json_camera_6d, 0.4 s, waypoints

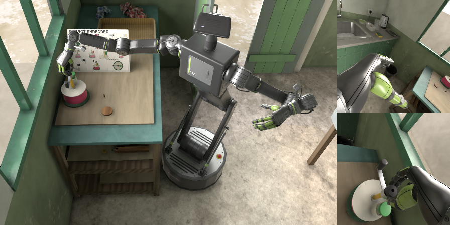R -616 -251 1921, -2 64 76, -62 59 -51, 27, tips 15 26 124, 24 68 125, 7 67 125, -10 40 66, -22 39 59. L 425 8 1472, -77 -2 64, 49 -67 57, 96, tips 15 12 123, 21 -106 124, 4 -106 125, -13 -107 122, -28 -104 102. Base. Camera 1575, 3 -64 -77
{"right": {"position": [-0.616, -0.251, 1.921], "rotation": [0.781, 0.490, -0.388, -0.625, 0.588, -0.514], "gripper": 0.027, "thumb": [0.015, 0.026, 0.124], "index": [0.024, 0.068, 0.125], "middle": [0.007, 0.067, 0.125], "ring": [-0.010, 0.040, 0.066], "little": [-0.022, 0.039, 0.059]}, "left": {"position": [0.425, 0.008, 1.472], "rotation": [-0.415, -0.746, -0.521, 0.487, -0.666, 0.566], "gripper": 0.096, "thumb": [0.015, 0.012, 0.123], "index": [0.021, -0.106, 0.124], "middle": [0.004, -0.106, 0.125], "ring": [-0.013, -0.107, 0.122], "little": [-0.028, -0.104, 0.102]}, "base": [0.000, 0.000, 0.000]}

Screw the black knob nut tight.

{"right": {"position": [-0.614, -0.251, 1.921], "rotation": [0.260, 0.741, -0.619, -0.965, 0.184, -0.185], "gripper": 0.009, "thumb": [0.017, 0.044, 0.119], "index": [0.023, 0.059, 0.123], "middle": [0.006, 0.058, 0.122], "ring": [-0.010, 0.040, 0.060], "little": [-0.020, 0.039, 0.055]}, "left": {"position": [0.426, 0.007, 1.472], "rotation": [-0.415, -0.746, -0.520, 0.487, -0.665, 0.566], "gripper": 0.096, "thumb": [0.015, 0.012, 0.123], "index": [0.021, -0.106, 0.124], "middle": [0.004, -0.106, 0.125], "ring": [-0.013, -0.107, 0.122], "little": [-0.028, -0.104, 0.102]}, "base": [0.000, 0.000, 0.000]}
